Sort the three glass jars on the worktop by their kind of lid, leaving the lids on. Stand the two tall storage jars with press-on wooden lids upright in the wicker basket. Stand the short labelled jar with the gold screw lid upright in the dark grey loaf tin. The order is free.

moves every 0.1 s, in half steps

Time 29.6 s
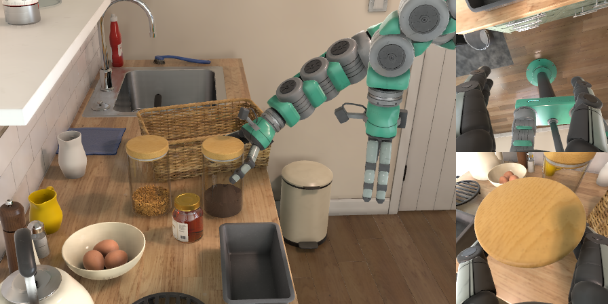C527 R500651540426557465457500590111t500435646i512563648m488563648e604576568 L571620476500600500523500597126t500575645i512426647m488426647e631541460

hold
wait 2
Rt500506500i500498500m500498500
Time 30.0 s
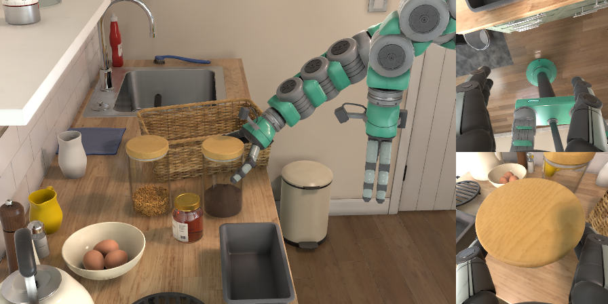C527 R500650540426557465457500590114t500433645i512565647m488565647e605576568 L571620476500600500523500597126t500575645i512426647m488426647e631541460

Rt500512500i500492500m500492500
Rt500512500i500489500m500489500
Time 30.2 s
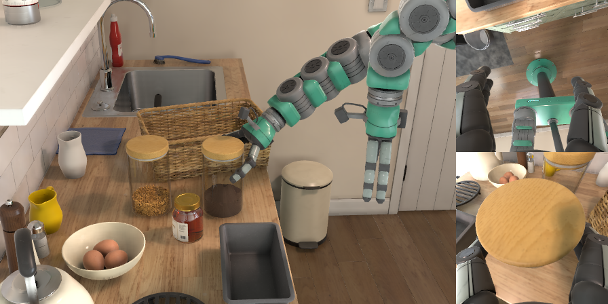C527 R500650540426557465457500590110t500437645i512564647m488564647e605576568 L571620476500600500523500597126t500575645i512426647m488426647e631541460

Rt500508500i500489500m500489500
Rt500500501i500495500m500495500
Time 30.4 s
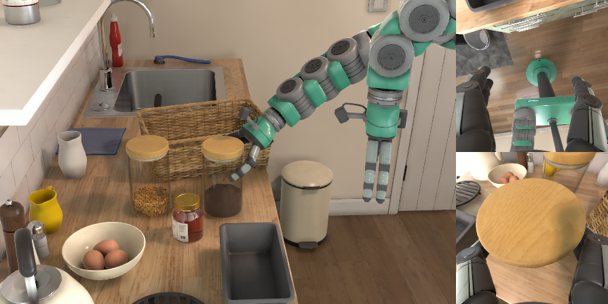C527 R500650540426557465457500590095t500444645i512556647m488556647e605576568 L571620476500600500523500597126t500575645i512426647m488426647e631541460

Rt500507502i500493501m500493501
Rt500526500i500480501m500480501
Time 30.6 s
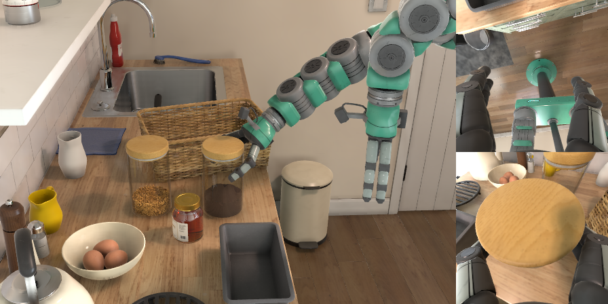C527 R500650540426557465457500590094t500443646i512555647m488555647e605576568 L571620476500600500523500597126t500575645i512426647m488426647e631541460

Rt500543495i500467499m500468499
R498494500t500542494i500468498m500468498
